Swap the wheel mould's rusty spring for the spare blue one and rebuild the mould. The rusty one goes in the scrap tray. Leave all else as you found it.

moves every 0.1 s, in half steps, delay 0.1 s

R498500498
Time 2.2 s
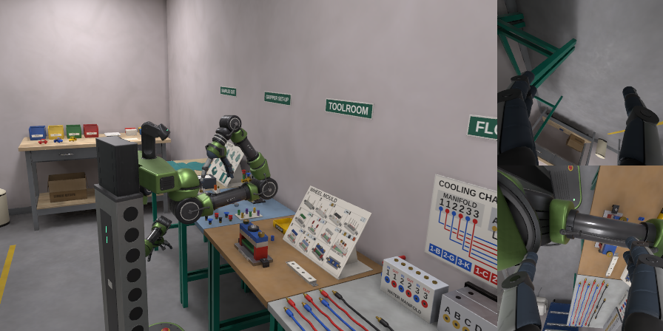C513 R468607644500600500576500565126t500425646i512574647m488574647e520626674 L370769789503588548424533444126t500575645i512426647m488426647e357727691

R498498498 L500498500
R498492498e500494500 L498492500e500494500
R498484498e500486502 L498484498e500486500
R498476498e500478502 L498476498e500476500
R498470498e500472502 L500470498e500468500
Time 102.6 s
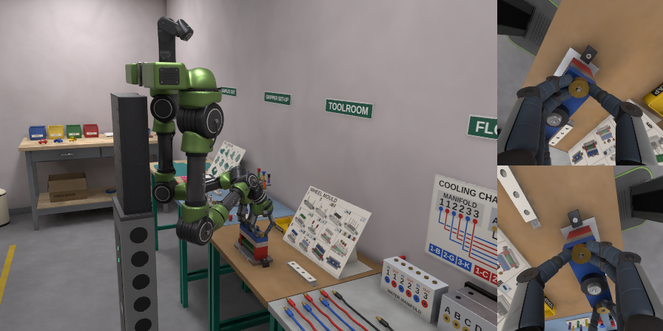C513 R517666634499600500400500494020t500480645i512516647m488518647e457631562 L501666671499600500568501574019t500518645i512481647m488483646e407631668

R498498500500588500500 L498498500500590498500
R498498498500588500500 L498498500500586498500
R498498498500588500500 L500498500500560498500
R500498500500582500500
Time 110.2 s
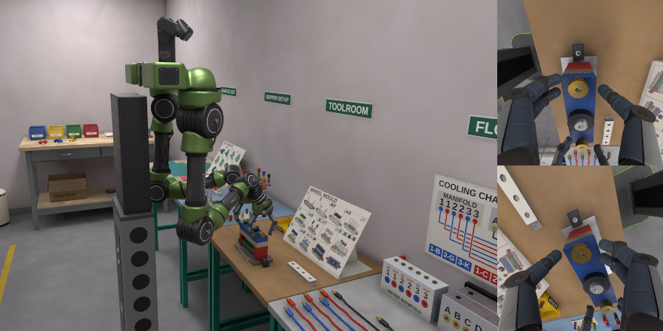C513 R518666635500600500401500486055t500463645i512535646m488535647e456631561 L501666671500600500596500529055t500536645i512465647m488464646e401630668

R493448495500496500500 L492448499
R483422481500488500500 L474424500500496500500
R472408464500478500500 L454408502500490500500
R459406448500468500500 L431406501500484500500
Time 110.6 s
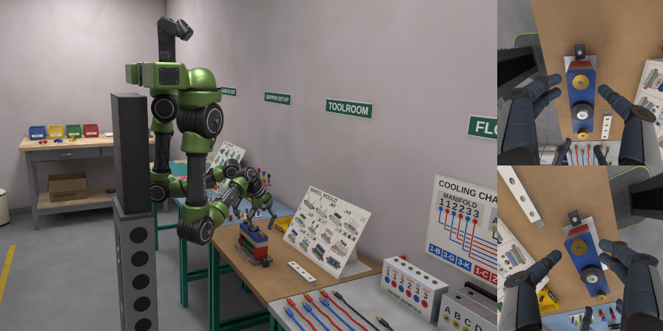C513 R516655632500600501402500480055t500463645i512535646m488535647e456631560 L498655671500600500595500531055t500536645i512465647m488464646e401630668

R451414439498464500500 L421412501500482500500
R454430443498466500500 L423428503500482502500
R462446454498472500500 L438446502500486502500
R477468471500482502500 L462468502
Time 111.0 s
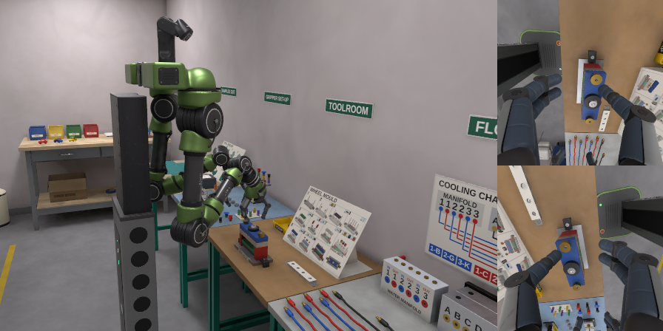C513 R508642623500600500408500462055t500463645i512535646m488535647e451629554 L486642671501600500591500541055t500536645i512465647m488464646e395629668

L482484501500496502500
hold
hold
R498498498
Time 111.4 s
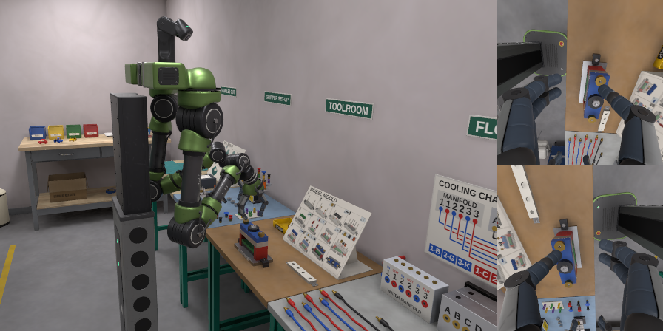C513 R507640621499600501409500458055t500463645i512535646m488535647e450629553 L484640671500600500591500542055t500536645i512465647m488464646e395629668

R498498498
hold
hold
hold
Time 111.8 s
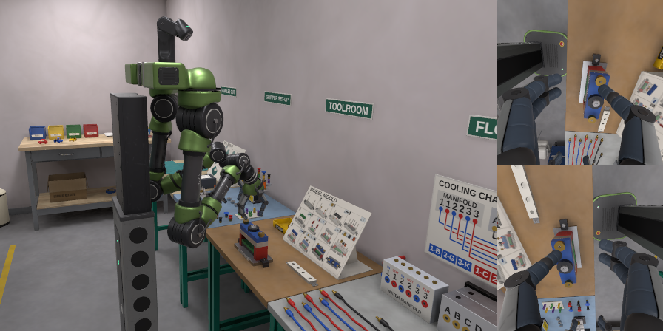C513 R507640621499600501409500458055t500463645i512535646m488535647e450629553 L484640671500600500591500542055t500536645i512465647m488464646e395629668

hold
hold
hold
hold
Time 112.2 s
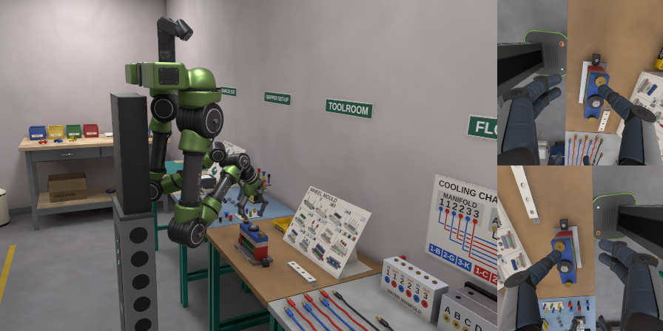C513 R507640621499600500409500458055t500463645i512535646m488535647e450629553 L484640671500600500591500542055t500536645i512465647m488464646e395629668

hold
hold
hold
hold
